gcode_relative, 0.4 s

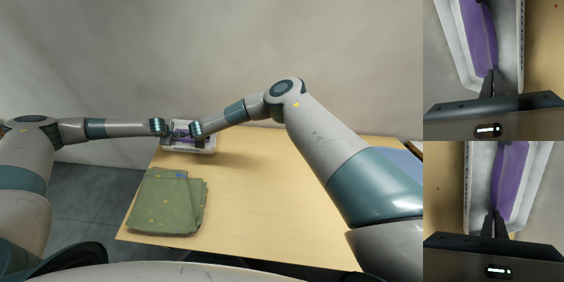R 696 106 841, 54 0 -84, 84 -1 54, 7. L 700 281 841, 54 0 -84, -84 1 -54, 4. Base. Head 5 48. Camera 135 10 1472, 66 6 -75, 9 -100 0

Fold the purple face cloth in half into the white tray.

T1 G91 G1 X-4.0 Y0.2 Z-3.6 A0.2 B-0.5 C0.1 S4.7
T2 G91 G1 X-3.7 Y0.1 Z-4.0 A-0.2 B-0.4 C0.0 S1.1
